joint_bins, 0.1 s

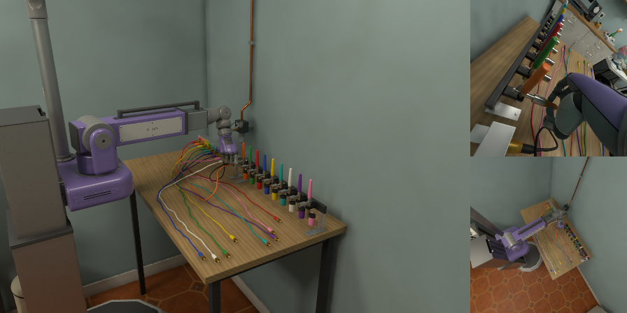R joints -6 88 81 -28 -97 110, 607 -24 101, 6 12 -99, -24 -96 -13, 0, tips 13 37 105, 19 59 104, 7 33 70, -9 29 65, -18 31 56. Torso joints 693. Base. Camera -190 -1332 742, 49 79 -36, 85 -53 0

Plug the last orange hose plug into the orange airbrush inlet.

128 128 127 128 128 128 0 128 126 129 128 129 128 128 128 128 128 128 128 128 128 128 128 128 128 128
